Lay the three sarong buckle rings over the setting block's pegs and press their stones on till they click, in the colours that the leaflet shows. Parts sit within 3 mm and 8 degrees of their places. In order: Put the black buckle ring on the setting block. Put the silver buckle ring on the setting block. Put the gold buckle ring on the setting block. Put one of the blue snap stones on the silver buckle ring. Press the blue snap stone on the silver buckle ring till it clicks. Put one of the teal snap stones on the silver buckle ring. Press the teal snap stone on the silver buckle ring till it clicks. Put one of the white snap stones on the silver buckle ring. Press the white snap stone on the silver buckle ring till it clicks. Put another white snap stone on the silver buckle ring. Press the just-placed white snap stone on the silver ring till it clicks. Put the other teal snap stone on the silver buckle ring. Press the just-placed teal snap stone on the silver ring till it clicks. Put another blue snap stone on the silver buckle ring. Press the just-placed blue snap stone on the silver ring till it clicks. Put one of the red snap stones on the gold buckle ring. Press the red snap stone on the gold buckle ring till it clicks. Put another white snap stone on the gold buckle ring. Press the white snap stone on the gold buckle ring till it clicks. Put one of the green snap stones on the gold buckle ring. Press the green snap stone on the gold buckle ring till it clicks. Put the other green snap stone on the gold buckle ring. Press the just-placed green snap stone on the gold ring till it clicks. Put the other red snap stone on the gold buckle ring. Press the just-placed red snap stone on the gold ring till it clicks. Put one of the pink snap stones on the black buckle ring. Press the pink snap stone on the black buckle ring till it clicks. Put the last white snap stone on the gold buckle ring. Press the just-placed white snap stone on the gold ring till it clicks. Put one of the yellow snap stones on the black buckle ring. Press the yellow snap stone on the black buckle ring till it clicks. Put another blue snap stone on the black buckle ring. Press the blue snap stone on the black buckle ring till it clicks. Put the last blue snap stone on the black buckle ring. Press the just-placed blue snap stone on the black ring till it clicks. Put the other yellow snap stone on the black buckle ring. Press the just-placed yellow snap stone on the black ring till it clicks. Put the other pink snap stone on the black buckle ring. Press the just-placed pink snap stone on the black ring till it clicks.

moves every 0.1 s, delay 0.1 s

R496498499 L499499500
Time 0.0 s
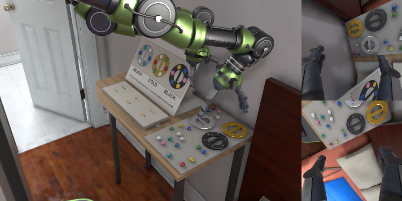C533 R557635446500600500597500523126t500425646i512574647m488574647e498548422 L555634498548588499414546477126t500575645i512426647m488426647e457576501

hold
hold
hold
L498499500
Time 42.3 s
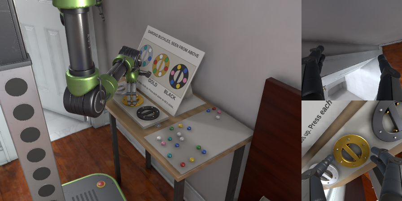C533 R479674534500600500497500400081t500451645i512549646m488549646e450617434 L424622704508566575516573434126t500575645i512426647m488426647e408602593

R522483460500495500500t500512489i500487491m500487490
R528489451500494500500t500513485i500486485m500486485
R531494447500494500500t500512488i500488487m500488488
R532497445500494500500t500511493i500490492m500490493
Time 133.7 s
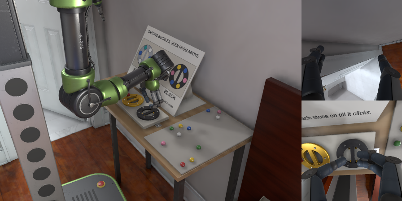C533 R504673505499600501552501414022t500480629i512519631m488519631e444617436 L424622704509566575516573434126t500575645i512426647m488426647e408602593

R543500444499516499500
R542501445499515499500
R540503448499513499500
R536506452499510500500
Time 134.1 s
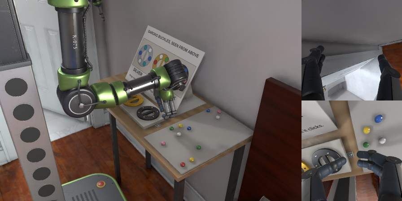C533 R516673489500600501538501407022t500480629i512519631m488519631e443617439 L424622704509566575516573434126t500575645i512426647m488426647e408602593

R529511461
R522515471
R513516482
R507513491
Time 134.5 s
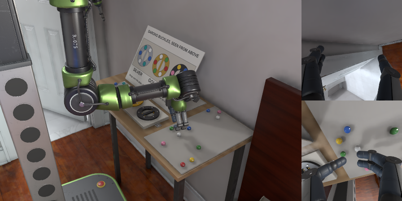C533 R525677477499600501532501405022t500480629i512519631m488519631e447617442 L424622704508566575516573434126t500575645i512426647m488426647e408602593

R502509496
hold
R499503499
hold
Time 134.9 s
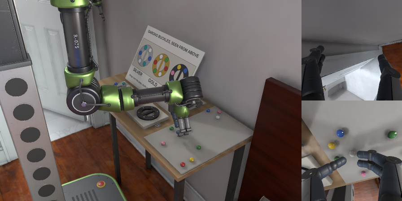C533 R526680476500600500532500405022t500480629i512519631m488519631e448617442 L424622704508566575516573434126t500575645i512426647m488426647e408602593

hold
R500500499
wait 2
R500504499
R500509498
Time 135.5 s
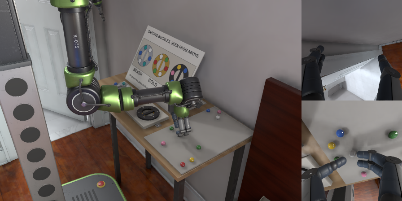C533 R526681476500600500532500405022t500480629i512519631m488519631e448617442 L424622704508566575516573434126t500575645i512426647m488426647e408602593

R500512498
R500513498t500504500i500495500m500496500
R500510499t500505500m500495500
R499508499t500505500i500495500m500495500
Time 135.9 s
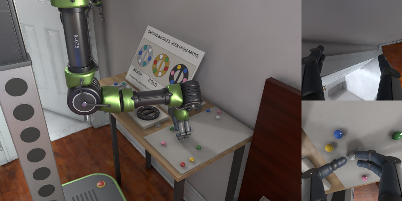C533 R526685475499600500532500405016t500483629i512516631m488516631e448617442 L424622704508566575516573434126t500575645i512426647m488426647e408602593

Rt500505500i500494500m500495500
R499502499t500505500i500495500m500495500
Rt500505500i500494500m500495500
Rt500499500i500500499m500495500
